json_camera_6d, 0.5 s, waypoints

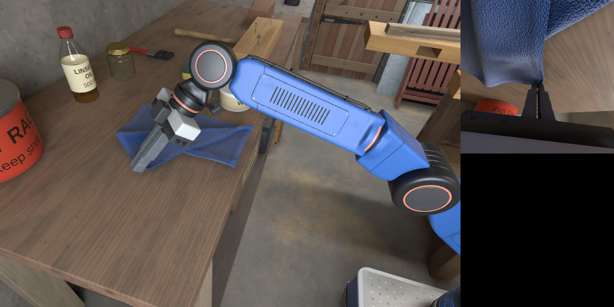R -203 24 616, -63 70 32, 44 67 -60, 4. Camera 1371, 5 -73 -68
{"arm": {"position": [-0.203, 0.024, 0.616], "rotation": [0.638, 0.239, 0.732, 0.437, 0.671, -0.600], "gripper": 0.004}}

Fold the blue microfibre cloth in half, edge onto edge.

{"arm": {"position": [-0.206, 0.015, 0.621], "rotation": [0.634, 0.262, 0.727, 0.421, 0.673, -0.609], "gripper": 0.005}}
